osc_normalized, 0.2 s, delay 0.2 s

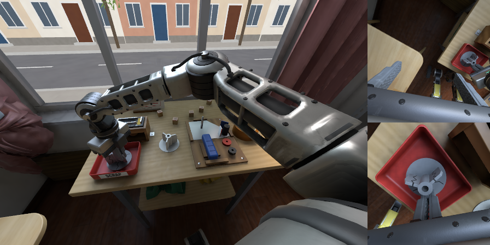R 451 58 47, 0 0 -100, 69 -72 0, 4. L 480 302 272, 0 0 -100, 0 -100 0, 110. Base. Head -25 40. Camera 117 -36 426, 70 -32 -64, -42 -91 0

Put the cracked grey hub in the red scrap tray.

[0.002, 0.000, -0.005, 0.000, 0.000, 0.000, 0.60, 0.000, 0.000, 0.000, 0.000, 0.000, 0.000, -1.00, 0.000, 0.000, 0.000, 0.000, 0.000]
